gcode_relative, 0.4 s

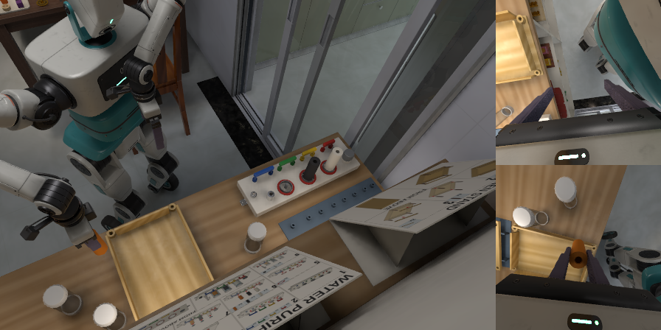R 332 -420 226, 0 0 -100, -90 43 0, 37. L 242 -39 228, 0 0 -100, -84 54 -1, 128. Base. Camera 785 -532 1164, -19 49 -85, 87 49 9

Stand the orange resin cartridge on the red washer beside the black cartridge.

T1 G91 G1 X0.7 Y0.7 Z0.2 A0.0 B0.0 C0.0 S29.2
M100 (base) 21.8 2.8 11.5
